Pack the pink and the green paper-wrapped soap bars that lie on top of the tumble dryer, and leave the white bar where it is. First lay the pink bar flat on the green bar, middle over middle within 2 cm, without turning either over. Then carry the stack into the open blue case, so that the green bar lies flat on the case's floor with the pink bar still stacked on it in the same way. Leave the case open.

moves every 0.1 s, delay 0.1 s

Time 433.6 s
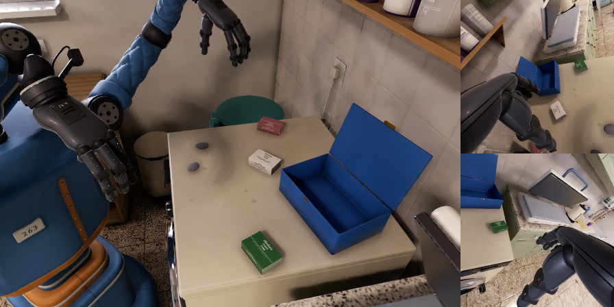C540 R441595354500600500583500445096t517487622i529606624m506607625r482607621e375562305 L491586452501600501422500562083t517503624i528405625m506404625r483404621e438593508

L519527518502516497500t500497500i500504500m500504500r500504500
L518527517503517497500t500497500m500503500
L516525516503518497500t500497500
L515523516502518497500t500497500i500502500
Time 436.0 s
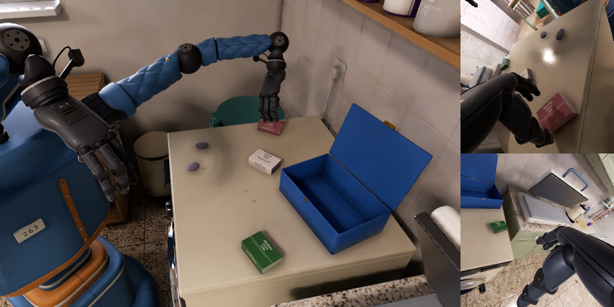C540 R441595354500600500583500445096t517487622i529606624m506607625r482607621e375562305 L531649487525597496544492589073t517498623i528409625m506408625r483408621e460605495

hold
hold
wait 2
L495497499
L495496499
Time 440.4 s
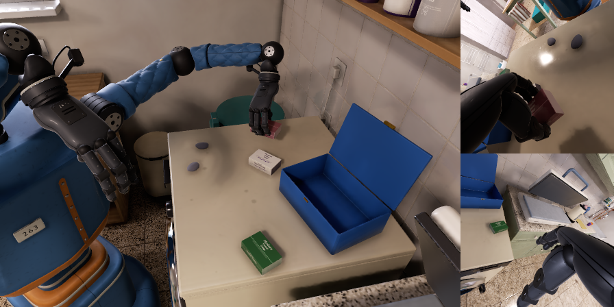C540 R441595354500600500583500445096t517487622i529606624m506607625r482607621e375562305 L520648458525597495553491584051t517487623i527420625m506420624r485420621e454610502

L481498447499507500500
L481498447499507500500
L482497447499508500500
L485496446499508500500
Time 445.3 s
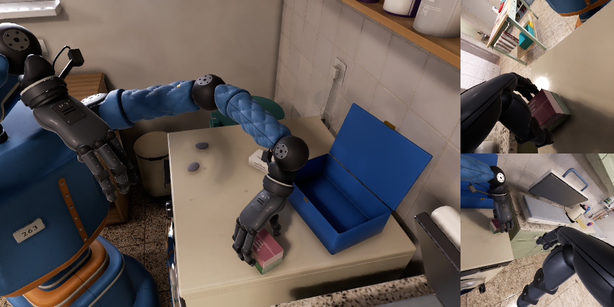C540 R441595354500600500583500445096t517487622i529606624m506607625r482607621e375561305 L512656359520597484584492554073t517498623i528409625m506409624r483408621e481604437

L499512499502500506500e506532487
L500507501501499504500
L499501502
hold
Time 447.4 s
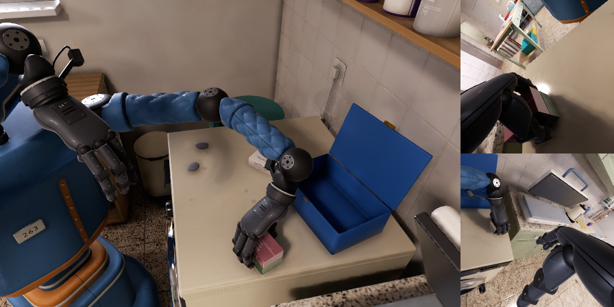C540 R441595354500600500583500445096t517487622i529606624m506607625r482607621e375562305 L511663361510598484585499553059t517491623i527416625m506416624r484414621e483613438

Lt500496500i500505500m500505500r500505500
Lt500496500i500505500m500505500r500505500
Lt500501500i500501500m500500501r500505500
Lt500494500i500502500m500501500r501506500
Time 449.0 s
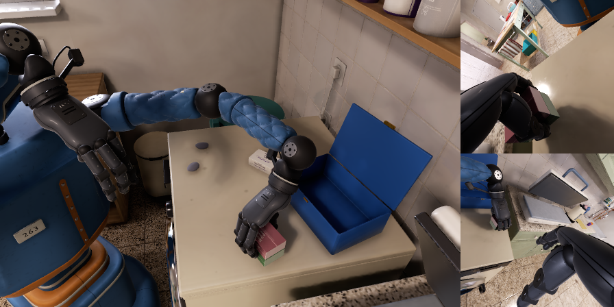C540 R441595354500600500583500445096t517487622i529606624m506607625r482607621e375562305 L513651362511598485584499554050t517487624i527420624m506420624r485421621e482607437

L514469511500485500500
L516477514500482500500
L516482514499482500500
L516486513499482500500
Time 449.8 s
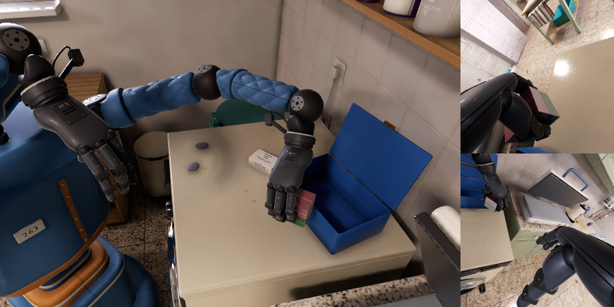C540 R441595354500600500583500445096t517487622i529606624m506607625r482607621e375562305 L528637373517598491545500589050t517487624i527420624m506420624r485421621e480601449

L515491512500482500500
L515491512500482499500
L514492512500482499500
L515492512500482500500
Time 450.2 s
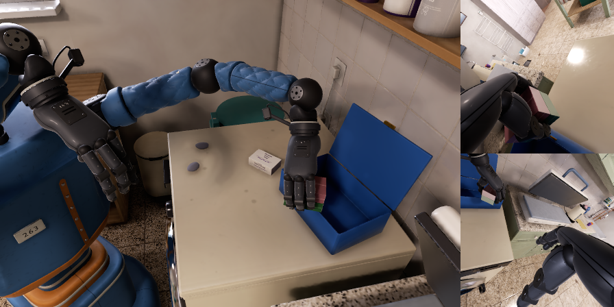C540 R441595354500600500583500445096t517487622i529606624m506607625r482607621e375562305 L536635379519598496519500598050t517487624i527420624m506420624r485421621e479598454

L515493512500482500500
L516493512500482499500
L517494513500482499500
L518495513500482500500t500484498
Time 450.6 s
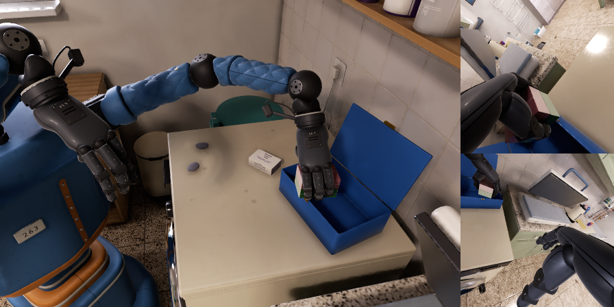C540 R441595354500600500583500445096t517487622i529606624m506607625r482607621e375562305 L544633384519598501492500600050t517487624i527420624m506420624r485421621e478596456

L519498514500482500500
L521501515501482499500
L521505515501483499500
L516510511500487499500
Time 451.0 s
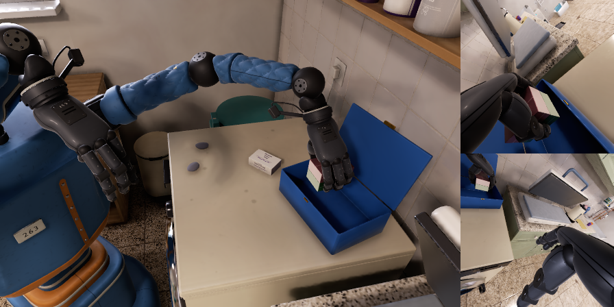C540 R441595354500600500583500445096t517487622i529606624m506607625r482607621e375562305 L553634391517598507465500594050t517487623i527420624m506420624r485420621e477596456

L510513507500491500500
L504508504
L500501501500499499500
hold
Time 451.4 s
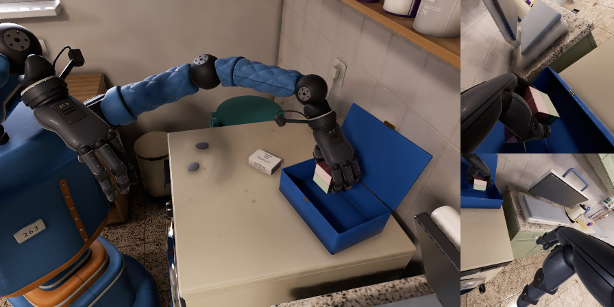C540 R441595354500600500583500445096t517487622i529606624m506607625r482607621e375562305 L557639393517598508458500591050t517487623i527420624m506420624r484420621e478597456

hold
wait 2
L497498499
hold
hold
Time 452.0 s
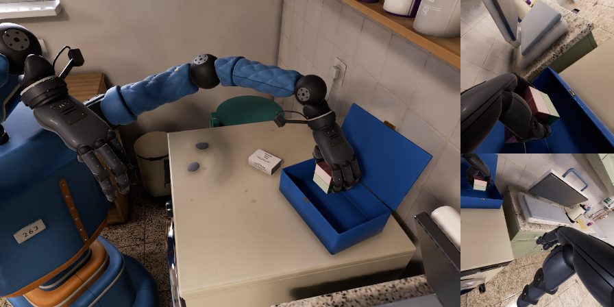C540 R441595354500600500583500445096t517487622i529606624m506607625r482607621e375562305 L557639393517598508458500591050t517487623i527420624m506420624r484420621e478597456

hold
L498506500
L498515500
L498522500
L498524500
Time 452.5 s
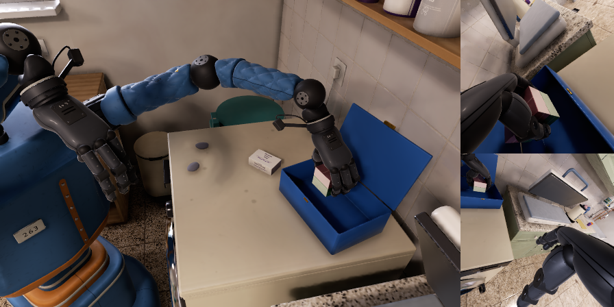C540 R441595354500600500583500445096t517487622i529606624m506607625r482607621e375562305 L557645393517598508458500591050t517487623i527420624m506420624r484420621e478599457

L498526499
L498526500
L498523500
L498519500
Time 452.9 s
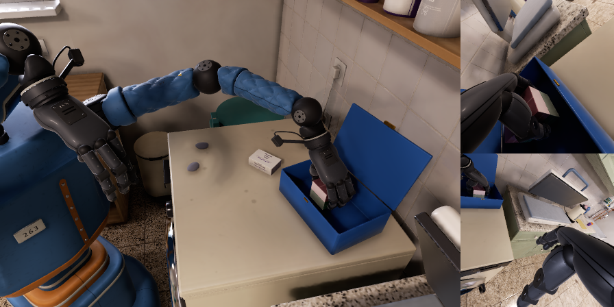C540 R441595354500600500583500445096t517487622i529606624m506607625r482607621e375562305 L557656393517598508458500591050t517487623i527420624m506420624r484420621e479604458

L497513500
L498508500
L498503500
hold
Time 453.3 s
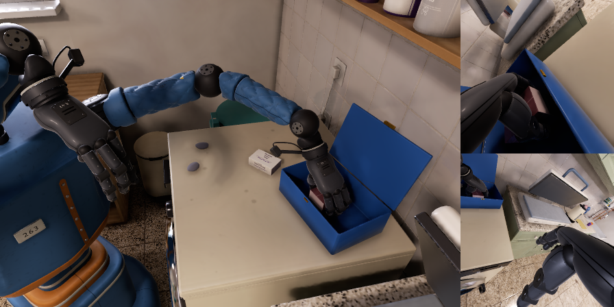C540 R441595354500600500583500445096t517487622i529606624m506607625r482607621e375562305 L557662393517598508458500591050t517487623i527420624m506420624r484420621e480606459

hold
Lt500492499i500505500m500502500r500501500
Lt501500500i500501500m500501500r500501500
Lt500501500i500499500m500499500r500499500
Lt500501500i500498500m500498500r500498500
Lt500501500i500497500m500497500r500497500
Lt500502500i500497500m500497500r500497500
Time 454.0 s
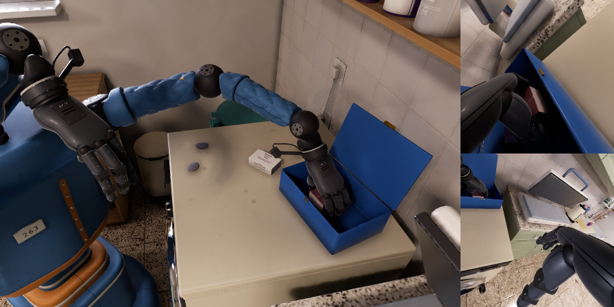C540 R441595354500600500583500444096t517487622i529606624m506607625r482607621e375562305 L557662393517598508458500591055t517489623i527418625m506418625r484418621e480606459

Lt500509500i501492500m500492500r499491500
Lt500508500m500492500
L498499500
Li500498500
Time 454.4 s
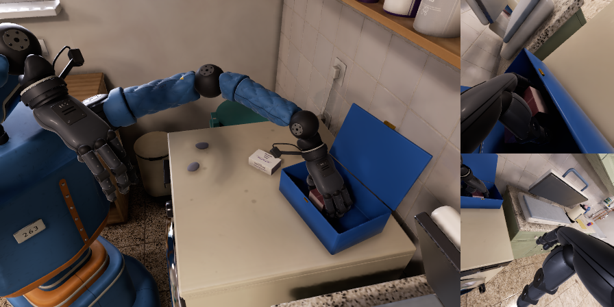C540 R441595354500600500583500445096t517487622i529606624m506607625r482607621e375562305 L557662393517598508458500591071t517497624i527410625m506410625r484410621e480606459

hold
hold
L498493500
L498483500
L499471499
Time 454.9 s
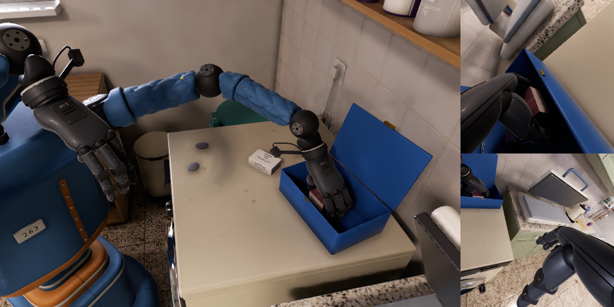C540 R441595354500600500583500445096t517487622i529606624m506607625r482607621e375562305 L557658393517598508458500591072t517498623i528410625m506409625r484410621e479605459

L498460499
L495452501
L489448503
L479451506
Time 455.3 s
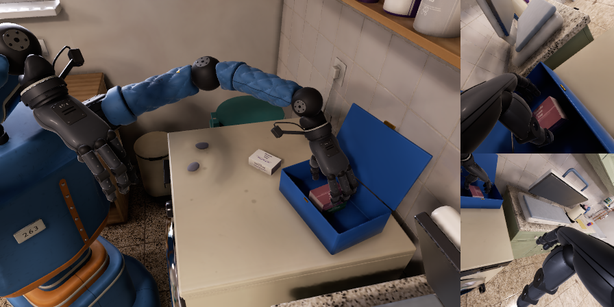C540 R441595354500600500583500445096t517487622i529606624m506607625r482607621e375562305 L555641393517598508458500591072t517498623i528410625m506409625r484410621e477597459

L467461509
L462471511
L466478510
L477485507
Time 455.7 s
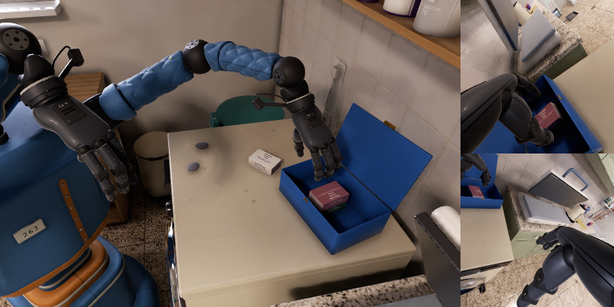C540 R441595354500600500583500445096t517487622i529606624m506607625r482607621e375562305 L540627398518598508458500591072t517498623i528410625m506409625r484410621e471591471

L489493502
hold
hold
hold
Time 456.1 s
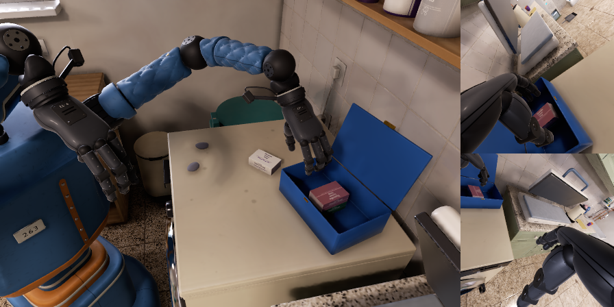C540 R441595354500600500583500445096t517487622i529606624m506607625r482607621e375562305 L539626398517598508458500591072t517498623i528410625m506409625r484410621e470591472

hold
hold
L498498500
hold
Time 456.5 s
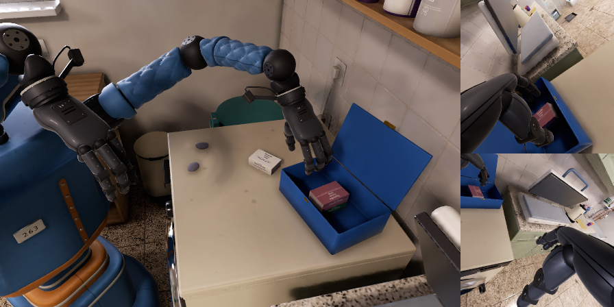C540 R441595354500600500583500445096t517487622i529606624m506607625r482607621e375562305 L539626398517598508458500591072t517498623i528410625m506409625r484410621e470591472

hold
hold
hold
hold
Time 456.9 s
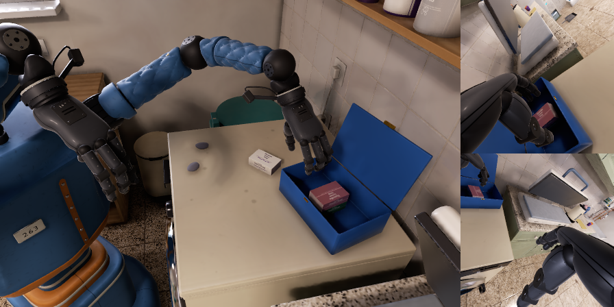C540 R441595354500600500583500445096t517487622i529606624m506607625r482607621e375562305 L539626398517598508458500591072t517498623i528410625m506409625r484410621e470591472

done
